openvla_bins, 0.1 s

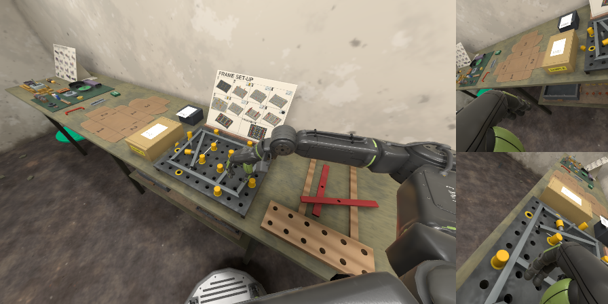R 37 90 556, -6 77 64, -87 -35 34, 33, tips 15 23 124, 23 71 125, 6 71 125, -10 40 66, -22 39 59. L -473 65 235, 0 71 71, 18 70 -70, 96, tips 15 12 123, 21 -106 124, 4 -106 125, -13 -107 122, -28 -104 102. Base. Head -10 45. Camera 1391, 0 -71 -71

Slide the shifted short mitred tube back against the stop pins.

132 130 132 133 133 129 87 128 128 128 128 128 128 128 128 128 128 128 128 128 128 128 128 128 128 128 128 128 255 128 128 128 128 128 128 128 128 128 128 128 128 128 128 128 128 128 128 128 128
